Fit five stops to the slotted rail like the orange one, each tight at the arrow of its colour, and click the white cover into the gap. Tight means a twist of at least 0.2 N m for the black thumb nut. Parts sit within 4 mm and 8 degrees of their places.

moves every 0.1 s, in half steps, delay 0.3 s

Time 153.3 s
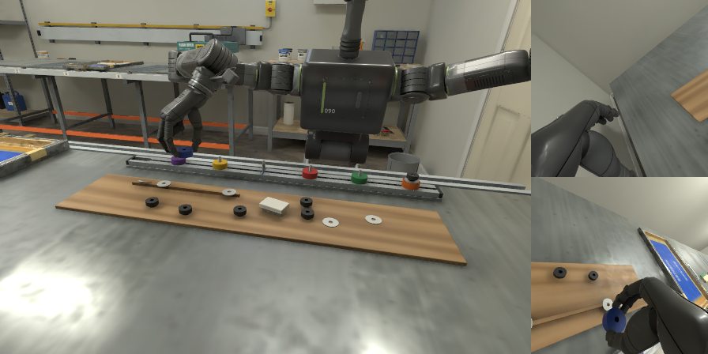C525 R458563423499600499417499445031t515522624i524568626m506568625r490542556l478542551e435525503 L640501396500600500520500598096t515512623i521394624m504394625r487393622l472396602e682510458

R607498536e528468450
R605498536e536448449
R599502535e544434452 Le498502496
R576510526e539442463
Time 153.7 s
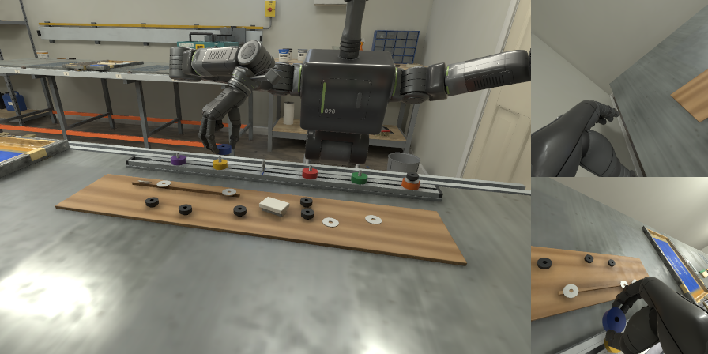C525 R479563430500600499417499445031t515522624i524568626m506568625r490542556l478542551e440521495 L640501396500600500520500598096t515512623i521394624m504394625r487393622l472396602e682510458

R547520516e530458476
R521522508e517474489
hold
R500500502
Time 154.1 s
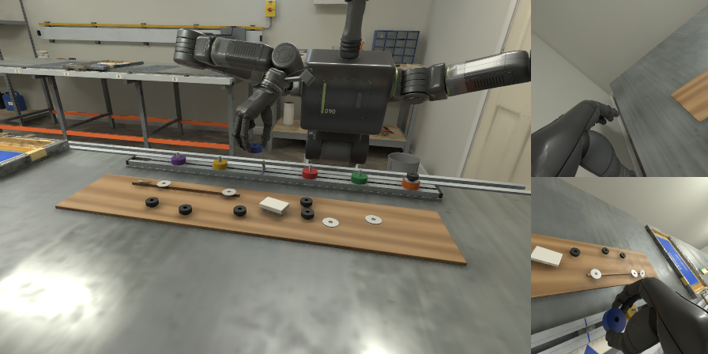C525 R495565435499600500417499445031t515522624i524568626m506568625r490542556l478542551e447509487 L640501396499600500520500598096t515512623i521394624m504394625r487393622l472396602e682510458

hold
hold
hold
hold
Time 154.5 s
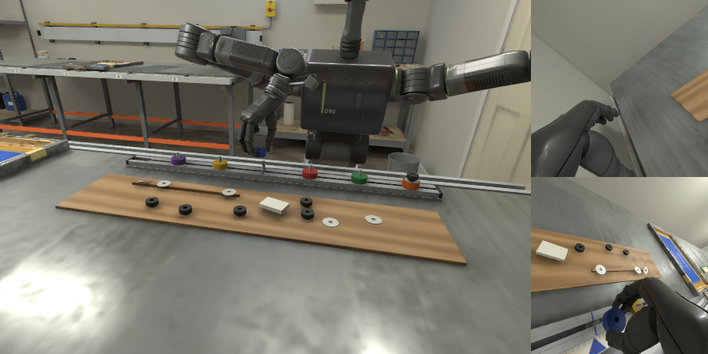C525 R496567435500600500417500445031t515522624i524568626m506568625r490542556l478542551e448508486 L640501396500600500520500598096t515512623i521394624m504394625r487393622l472396602e682510458

R498498502
R496498502
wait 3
R502498502
R504500498
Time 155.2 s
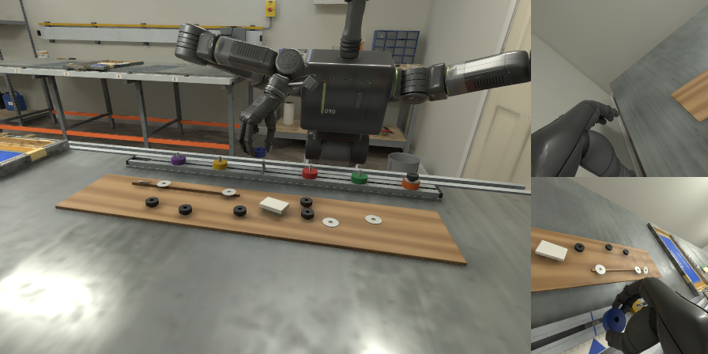C525 R496567435500600500417500445031t515522624i524568626m506568625r490542556l478542551e448508487 L640501396500600500520500598096t515512623i521394624m504394625r487393622l472396602e682510458

R508502495
R508502493i498493498m501495499r499501499
R508502493
R506502496
R506506498
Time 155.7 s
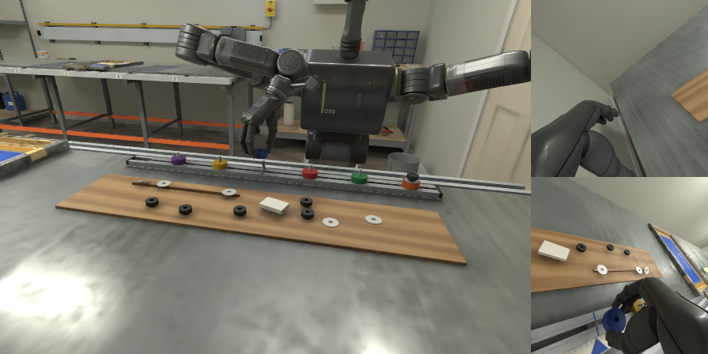C525 R497568434500600500417500444031t515522624i524568626m506568625r490543556l478542551e449508485 L640501396500600500520500598096t515512623i521394624m504394625r487393622l472396602e682510458

R506508498
R504508498
R502506498
R502508500
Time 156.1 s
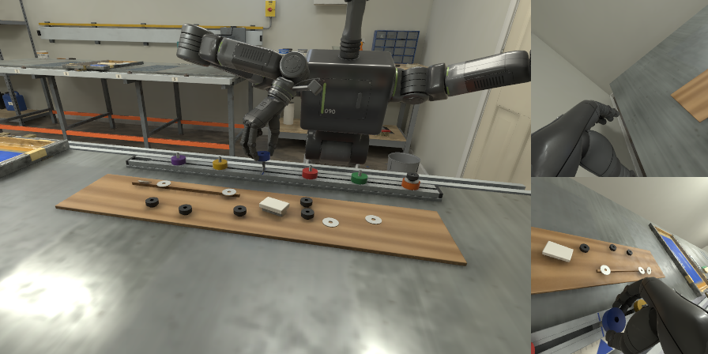C525 R498570433500600500417500445031t515522624i523568625m507568626r490543556l478542551e450509483 L640501396500600500520500598096t515512623i521394624m504394625r487393622l472396602e682510458

R500510502
R500510504
R498510502
R498508502
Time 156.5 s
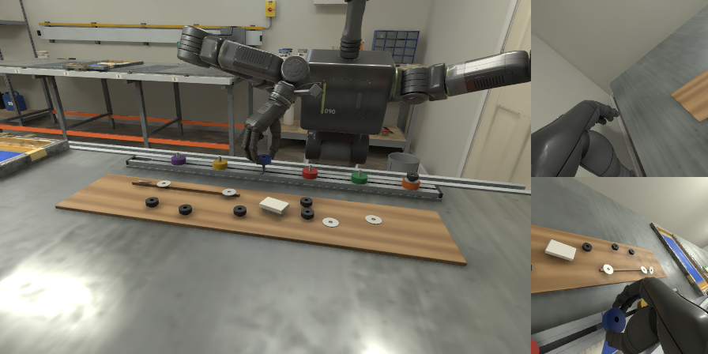C525 R499572432500600500417500445031t515522624i523568625m507568626r490543556l478542551e451509482 L640501396500600500520500598096t515512623i521394624m504394625r487393622l472396602e682510458

R498510502
R498510502
R500510502
R500510502
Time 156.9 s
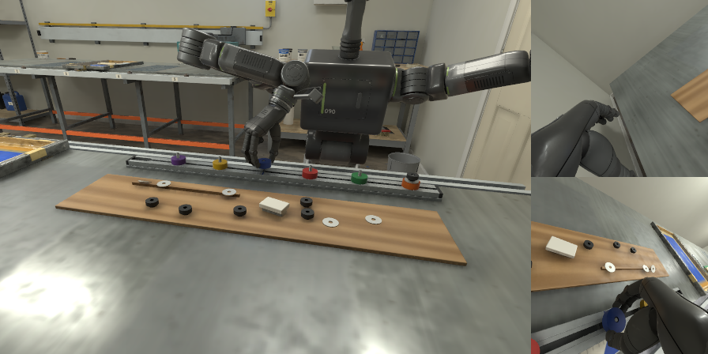C525 R499574432500600500417500445031t515522624i523568625m507568626r490543556l478542551e451511481 L640501396500600500520500598096t515512623i521394624m504394625r487393622l472396602e682510458

R500510502
R498506502
hold
hold
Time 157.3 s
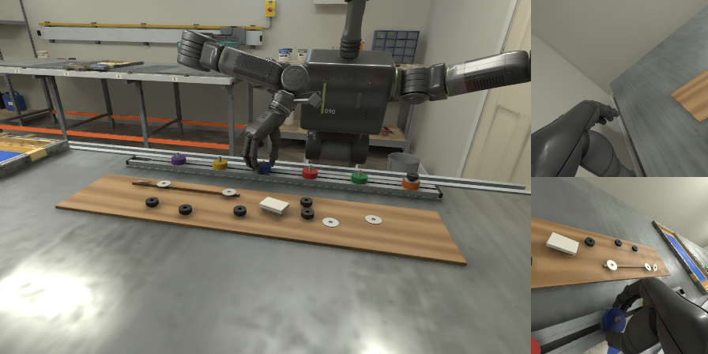C525 R499577432500600500417500445031t515522624i523568625m507568626r490543556l478542551e451512481 L640501396499600500520500598096t515512623i521394624m504394625r487393622l472396602e682510458

R500498502
hold
Rt501509498i499495499m500496498
R498498502500496500500t500503500i500498500m500498500
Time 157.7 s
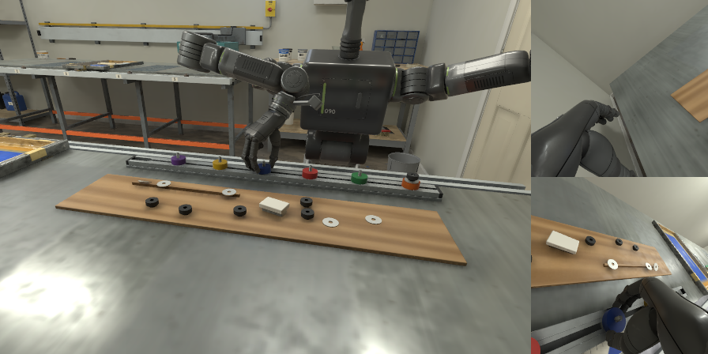C525 R499577432500600500417500445031t515522624i523568625m507568626r490543556l478542551e451512481 L640501396500600500520500598096t515512623i521394624m504394625r487393622l472396602e682510458

R498498502500492500500t500499500i500501500m500501500
R498498502500490500500t500499500i500501500m500502500
R498498502500490500500t500499500i500502500m500502500
R498496502500490500500t500498500i500503500m500503500
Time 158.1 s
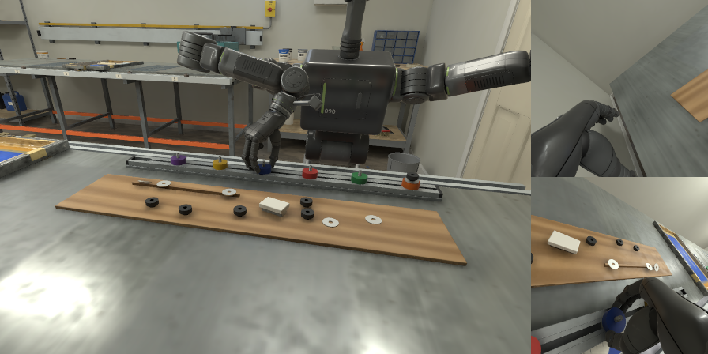C525 R499577432500600500418500442033t515520625i523569626m507568626r490543556l478542551e450512481 L640501396499600500520500598096t515512623i521394624m504394625r487393622l472396602e682510458

R498492502500490500500t500495500i500506500m500506500r500499501l500500501
R500474502t500494500i500507500m500508500r500498504l500499504
R500456502t500497500l501497504
R500450502m499503500r500499507l500499504
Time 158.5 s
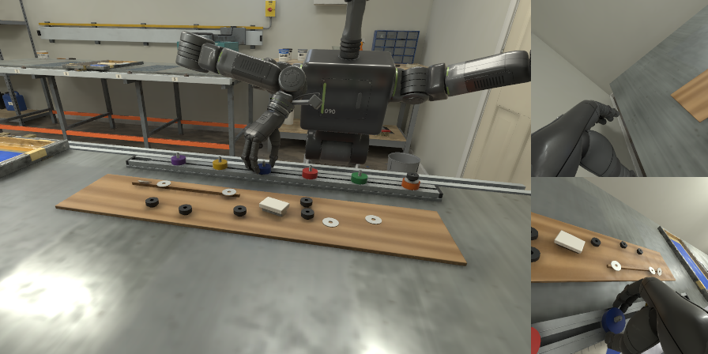C525 R499577432500600500423500437039t515518625i523572626m507572626r490543556l478542551e449513483 L640501396499600500520500598096t515512623i521394624m504394625r487393622l472396602e682510458

R498460502t500501500l500500502
R498474502l501500502
Rr500500502l501500502
Rr500500502
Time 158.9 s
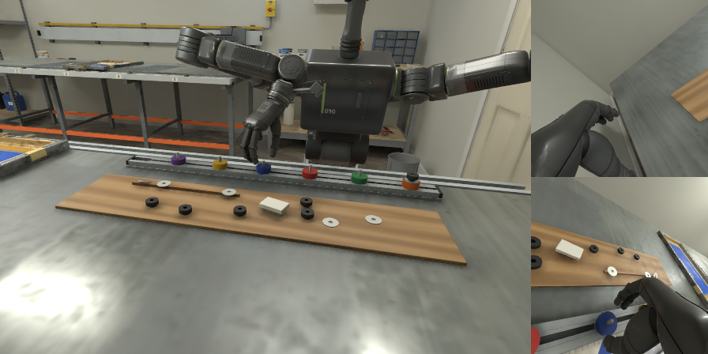C525 R499569432500600500423500436048t515515625i523577626m506578626r490541563l478540556e449509485 L640501396499600500520500598096t515512623i521394624m504394625r487393622l472396602e682510458

Rl500500502
hold
Ri500502500m500499499r500499501
Rt500495501i499508501m500492497l501500501
Rt500485501i496518501m499477482
Rt500477499i494522499m499469464
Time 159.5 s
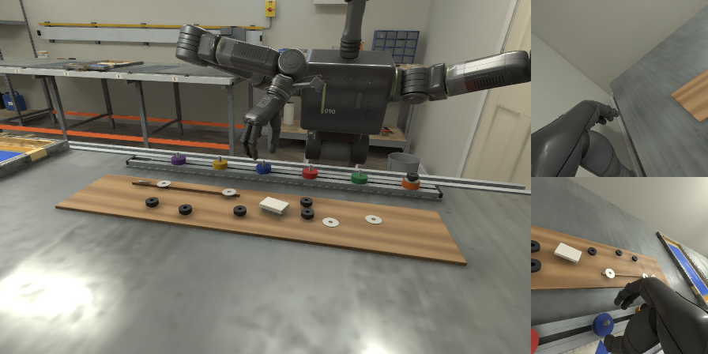C525 R499567432500600500423500436047t515515625i523578626m506578625r490541566l478540558e449509485 L640501396500600500520500598096t515512623i521394624m504394625r487393622l472396602e682510458

Rt500478498i494519497m500475458
Ri495511497m501489468
Rm501499486
Rm501500494
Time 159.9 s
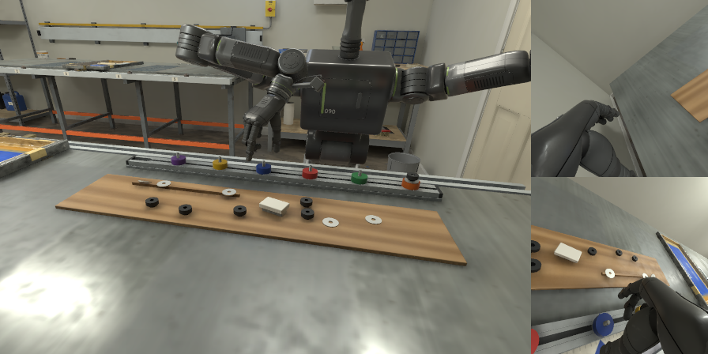C525 R499567432500600500423500436065t515494625i518601625m505546591r490540566l479540559e449509485 L640501396500600500520500598096t515512623i521394624m504394625r487393622l472396602e682510458

Rt500499500
Rm500499498
R488498499t500511502i500495502
R463498491t500516501i500490502e482506523
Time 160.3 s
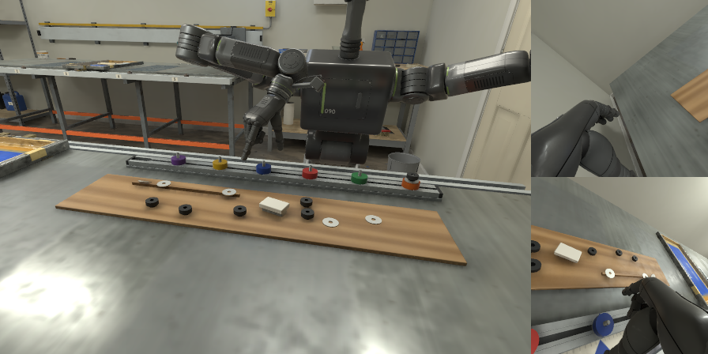C525 R499567432500600500423500436072t515488623i515606624m506544575r490540566l479540559e449509485 L640501396500600500520500598096t515512623i521394624m504394625r487393622l472396602e682510458

R436500483t500512501i500489502e469510540
R412500475t500508498i500488498
R397498470t500508492i500490493
R391502470t501513483i500490488
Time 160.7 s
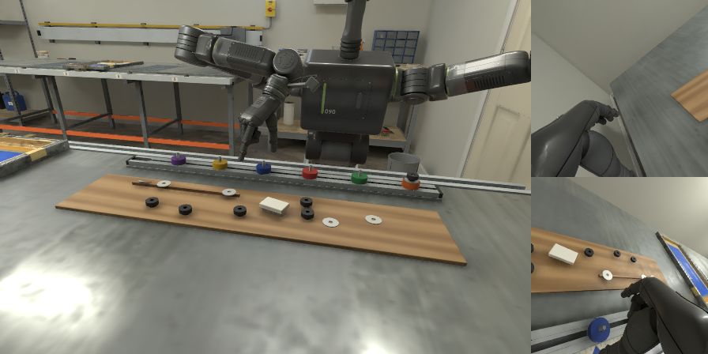C525 R493568430500600501423500436053t515502624i515596626m506543574r490540566l479540559e446510489 L640502396499600500520500598096t515512623i521394624m504394625r487393622l472396602e682510458

R393500468498502500500i501489484
R393498468t500506490i501490488
R393498468t500503496i501497494
R393500470t499500500i500502500e490512525
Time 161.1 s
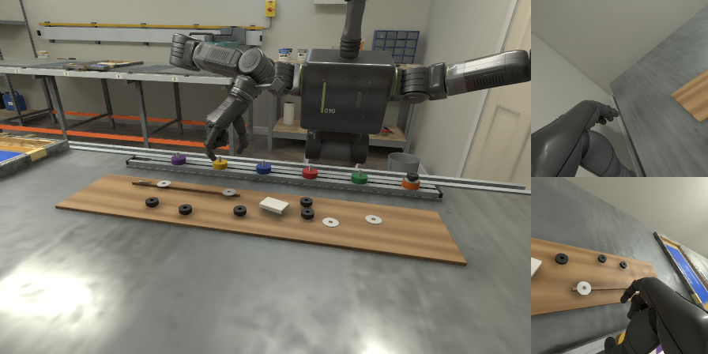C525 R471568423500600501423500436032t516515610i515581614m506543574r490540566l479540559e439515500 L640501396500600500520500598096t515512623i521394624m504394625r487393622l472396602e682510458

R398504472t500504499i500498499m500500499r500500499
R410510473498502500500t500502500i500498500m500501500
R428522479i500498499m500500499
R461530489m500500501
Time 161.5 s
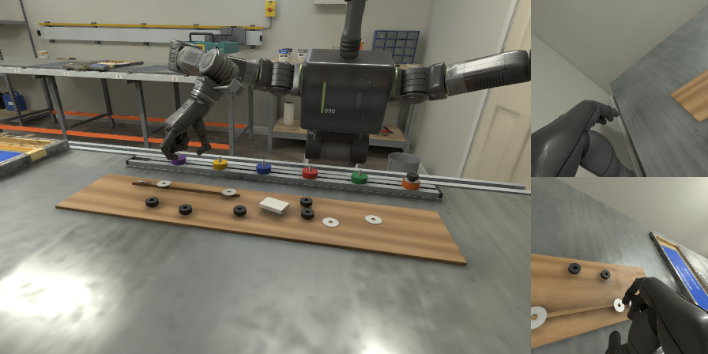C525 R450568417500600500423500437028t516517607i516577608m506543574r490540566l479540559e436518505 L640501396500600500520500598096t515512623i521394624m504394625r487393622l472396602e682510458

R486526497
R500514500
hold
R502498502
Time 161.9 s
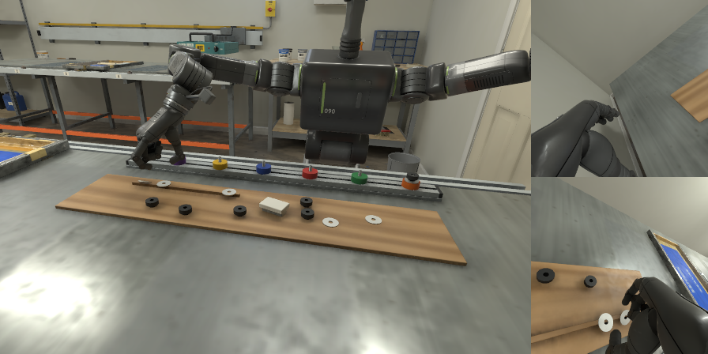C525 R440574413500600500422500437025t516519607i516575607m506544574r490540566l479540559e435521506 L640501396500600500520500598096t515512623i521394624m504394625r487393622l472396602e682510458

hold
R500500502
R500518502
R500540502
R500546502
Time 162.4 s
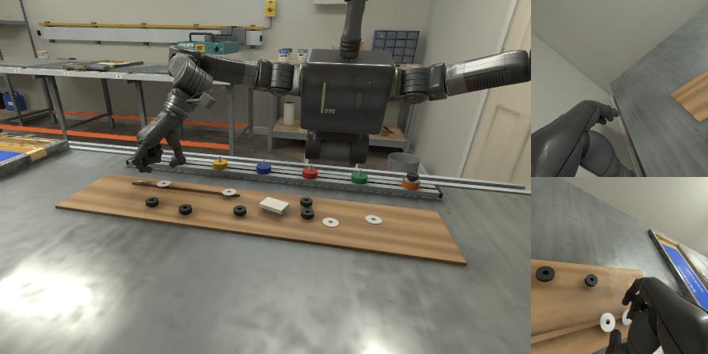C525 R440575413500600500422500437025t516519607i516575607m506544575r490540566l479540559e435521506 L640501396500600500520500598096t515512623i521394624m504394625r487393622l472396602e682510458

R500538500
R500522502
hold
hold
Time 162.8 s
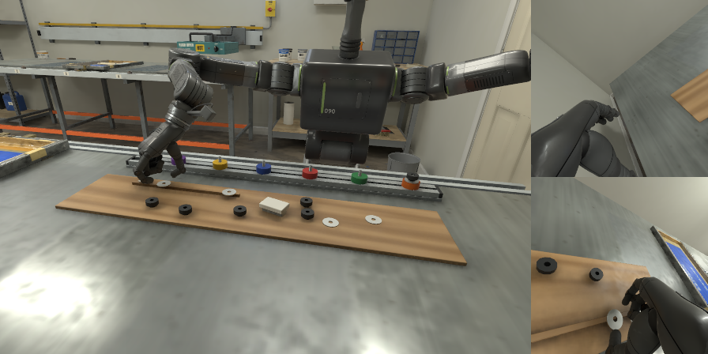C525 R440583413500600500422500437025t516519607i516575607m506544575r490540566l479540559e435524505 L640501396500600500520500598096t515512623i521394624m504394625r487393622l472396602e682510458

hold
Rt501504499i501495500
hold
hold
Rt500502500i500496500
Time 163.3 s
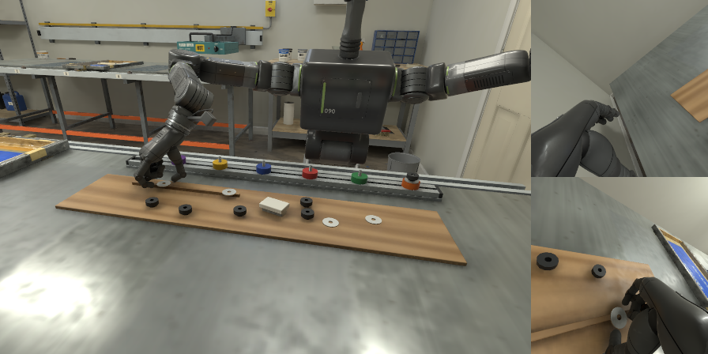C525 R440584413500600500422500437025t516519607i516575607m506544575r490540566l479540559e435525505 L640501396500600500520500598096t515512623i521394624m504394625r487393622l472396602e682510458

Ri500496500
Rt500501500i500496500
Rt501503500i501496500
Rt501504500i501496500
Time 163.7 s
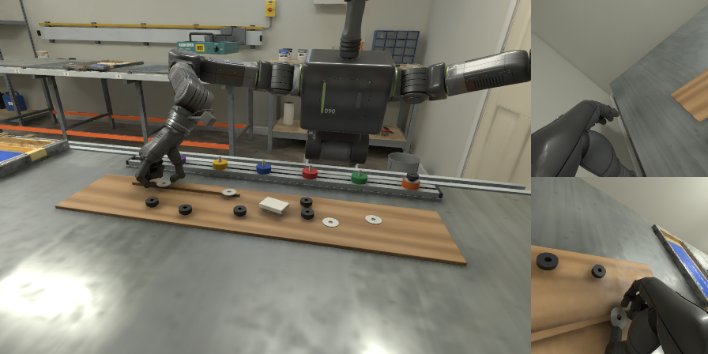C525 R440584413500600500422500437018t517523606i517569607m506544575r490540566l479540559e435525505 L640501396500600500520500598096t515512623i521394624m504394625r487393622l472396602e682510458

Ri500496500
Rt500501499i500498499m500500499
Rt500504498i501496498m500500497r500501498l500500498
Rt500507497i501493496r500500497
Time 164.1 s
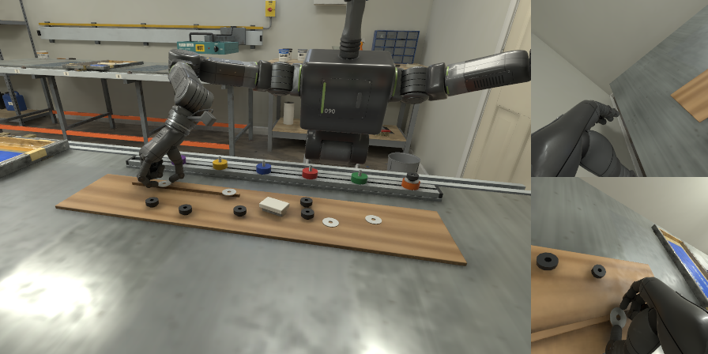C525 R440584413500600500422500437014t517525607i518566608m506544575r490540566l479540559e435524505 L640501396500600500520500598096t515512623i521394624m504394625r487393622l472396602e682510458

Ri501493497m500500497l500500497
Rt500508497i501491497m500500497r500500497
Rm500500497r500500497l501501498
Rm500500497l501501498
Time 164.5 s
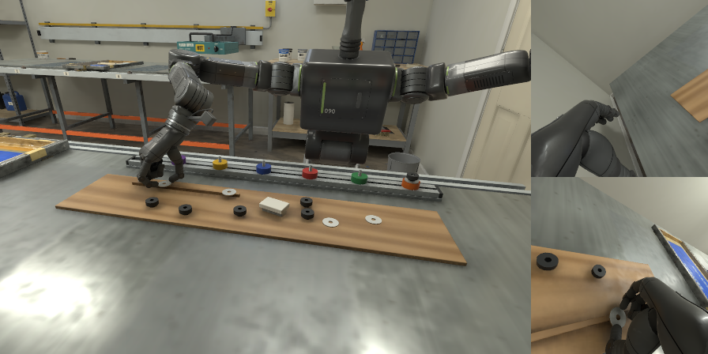C525 R440584413500600500422500437014t518526607i517566608m506544572r490540564l479540557e435525505 L640501396500600500520500598096t515512623i521394624m504394625r487393622l472396602e682510458

Rm500500497r500500497l500501498
hold
Ri502491496m500500497r500501497l500500498
hold
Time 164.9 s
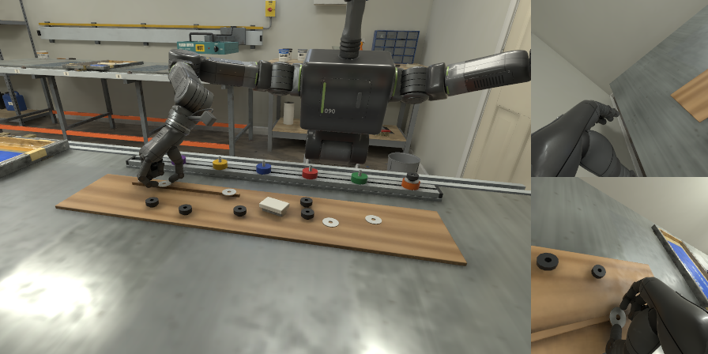C525 R440584413500600500422500437014t518526607i517566608m506544568r490540561l479541555e435524505 L640501396500600500520500598096t515512623i521394624m504394625r487393622l472396602e682510458

Rm500500497r500501498l500501498
hold
hold
Rm500501499r500501499l500500499
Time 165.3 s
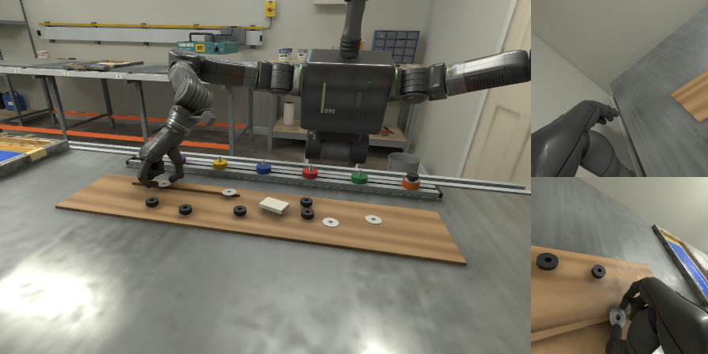C525 R440584413500600500422500437014t518526607i518566608m506544564r490541557l478541552e435524505 L640501396500600500520500598096t515512623i521394624m504394625r487393622l472396602e682510458

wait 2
R502482502r499502499
R502464502
R500450500e502480502
R500450502
R501448508
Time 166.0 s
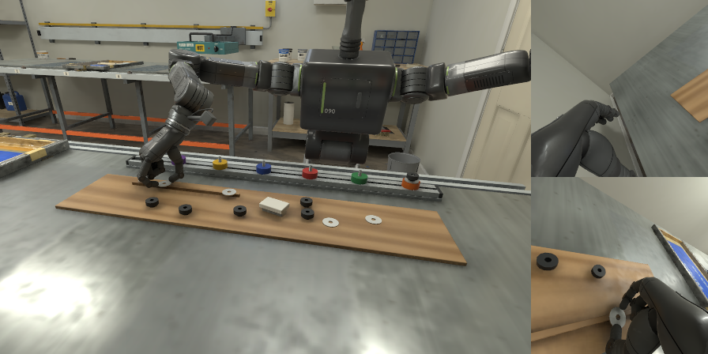C525 R440582413500600500422500437014t518526607i518566608m506545563r490543556l478542551e435524505 L640501396500600500520500598096t515512623i521394624m504394625r487393622l472396602e682510458

R500448522
R496460552
R494476585
R494490605
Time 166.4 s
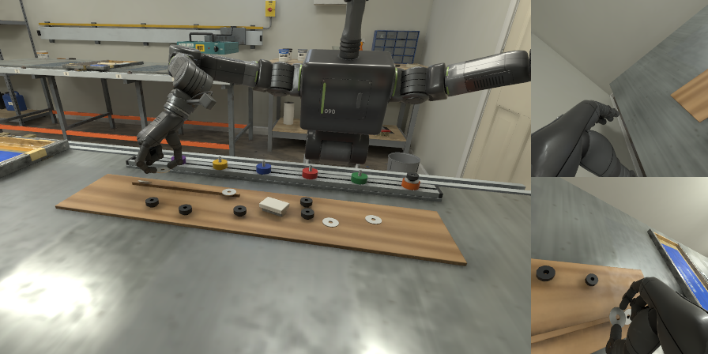C525 R440572414500600500422500437014t518526607i518566608m506545563r489543555l478542551e435520507 L640501396500600500520500598096t515512623i521394624m504394625r487393622l472396602e682510458

R494496609
R496502601
R497508589
R497518560
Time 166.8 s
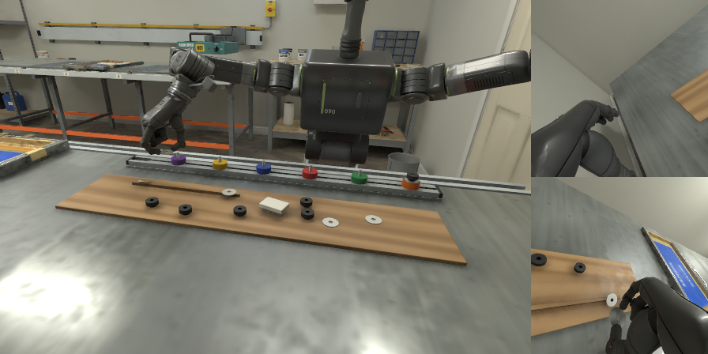C525 R439568431500600499422499437014t518526607i518566608m506545563r489543555l478542551e431526525 L640501396500600500520500598096t515512623i521394624m504394625r487393622l472396602e682510458

R498524532
R501518512
R500506504502500500500
hold
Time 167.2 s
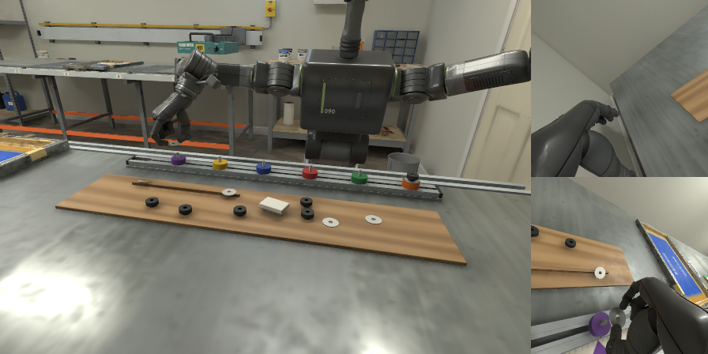C525 R438571447500600499422499437014t518526607i518566608m506545563r489543555l478542551e431533537 L640501396500600500520500598096t515512623i521394624m504394625r487393622l472396602e682510458

hold
hold
R504500498
R506502494
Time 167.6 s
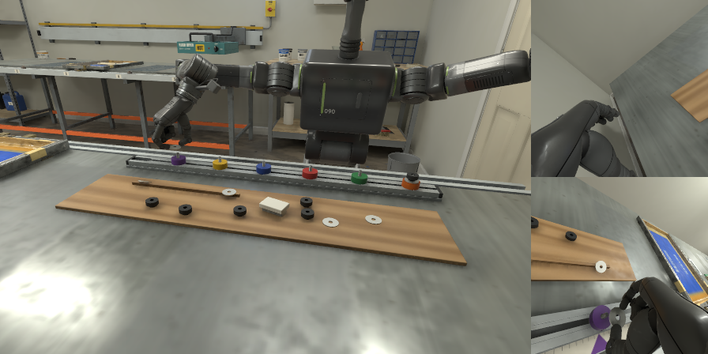C525 R438572447500600500422500437014t518526607i518566608m506545563r489543555l478542551e431533538 L640501396500600500520500598096t515512623i521394624m504394625r487393622l472396602e682510458

R508504493
R508504493
R508504493
R506506496
R504508498
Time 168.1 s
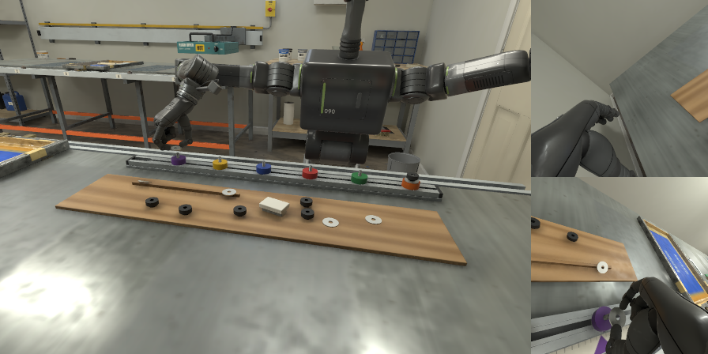C525 R439573446500600500422500437014t518526607i518566608m506545563r489543555l478542551e430532536 L640501396500600500520500598096t515512623i521394624m504394625r487393622l472396602e682510458

R504508500
R504510500
R502510500
R500510500
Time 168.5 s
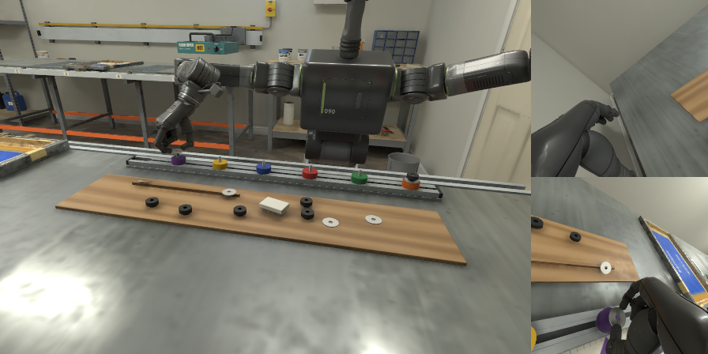C525 R440575445500600500422500437014t518526607i518566608m506545563r489543555l478542551e430532535 L640501396500600500520500598096t515512623i521394624m504394625r487393622l472396602e682510458

R500510500
R500508502
hold
hold
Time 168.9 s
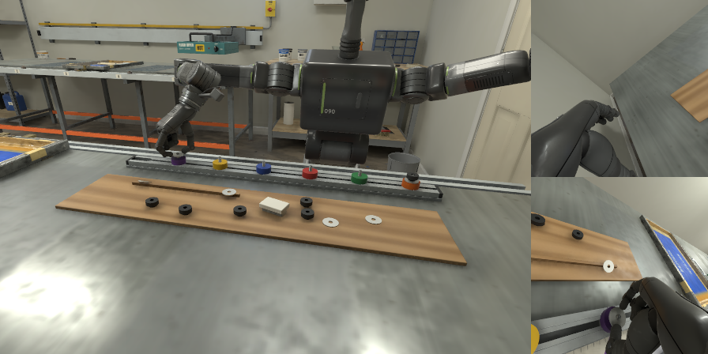C525 R440577444500600500422500437014t518526607i518566608m506545563r489543555l478542551e430532534 L640501396500600500520500598096t515512623i521394624m504394625r487393622l472396602e682510458

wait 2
Rt500506497i501493497
Rt500502499i500497499
Rt500499500i500501500
Rt500498500
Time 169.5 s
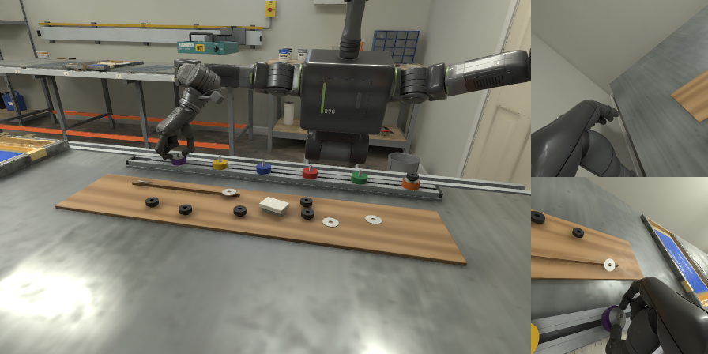C525 R440579445500600500422500437014t518526607i518566608m506545563r489543555l478542551e430532535 L640501396500600500520500598096t515512623i521394624m504394625r487393622l472396602e682510458

Rt500497500i500502500
Rt499495500i499506500m500499503r500498502l501499502
Rt499494500i499509500m500499507r500499504l500499503
Rm500499509r500498507l501498506
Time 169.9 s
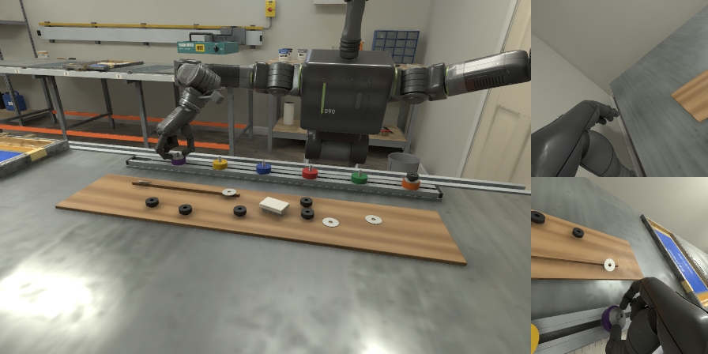C525 R440578445500600500422500437016t518525607i518567608m506545563r489543555l478542551e430532535 L640501396500600500520500598096t515512623i521394624m504394625r487393622l472396602e682510458

Ri499504499
Rm500500505r500500504l500500503
Rr500500502l500500502
Rr500500502
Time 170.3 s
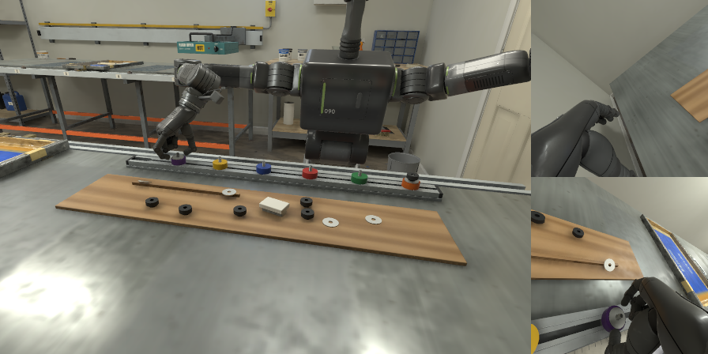C525 R440578445500600500422500437025t517519607i517575608m506543570r490541561l478540555e430532535 L640501396500600500520500598096t515512623i521394624m504394625r487393622l472396602e682510458

hold
Rr500500502l501500501
Rl501500501
Rr500499501
R500486500i500499500
R500460500
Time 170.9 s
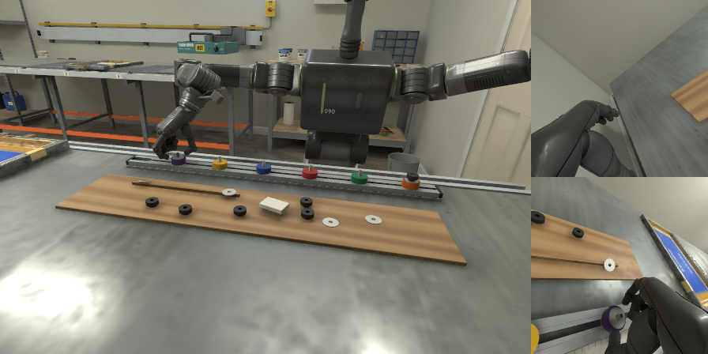C525 R440578445500600500422500437026t517518607i516576607m506543574r490541565l479539559e430532535 L640501396500600500520500598096t515512623i521394624m504394625r487393622l472396602e682510458

R493444483498506500500l500500501
R478448450500518500500e503458440
R466466418500528500500e509444407 Le502496506
R460484401500534500500
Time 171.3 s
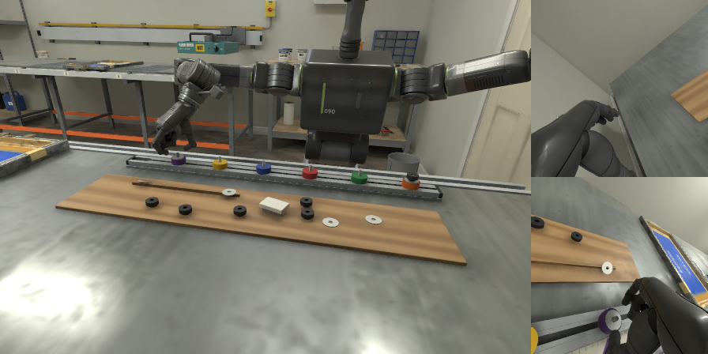C525 R439572443500600500421500438026t517518607i516575607m506543574r490540566l479539559e430531533 L640501396500600500520500598096t515512623i521394624m504394625r487393622l472396602e682510458

R458498403500534502500
R463506411500530502500
R471518434498524502500
R483530465498514500500
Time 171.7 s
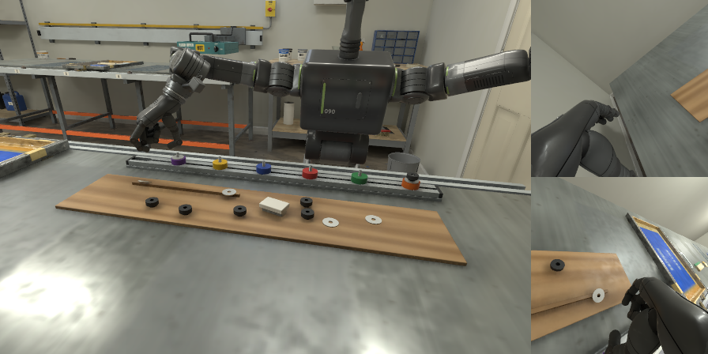C525 R432568425501600501410501457026t517518607i516575607m506543574r490540566l478539560e433521513 L640502396500600500520500598096t515512623i521394624m504394625r487393622l472396602e682510459

R493530488498506500500
R498518498
hold
hold
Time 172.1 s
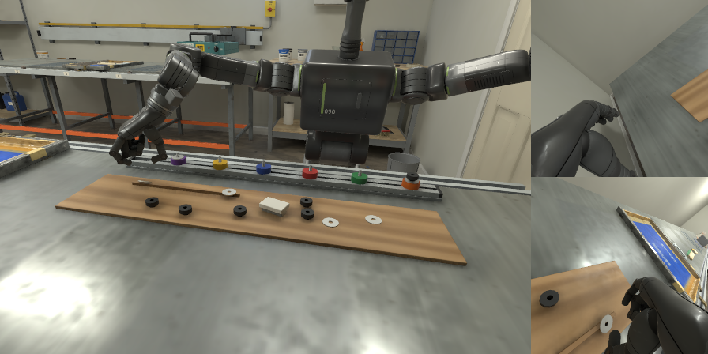C525 R428574415501600500405501467026t517518607i516575607m506543574r490540566l478539560e436521502 L640501396500600500520500598096t515512623i521394624m504394625r487393622l472396602e682510459

hold
R500504506486500503500
R501510510472500504500
R501514514464500503500
R501514514462500501500
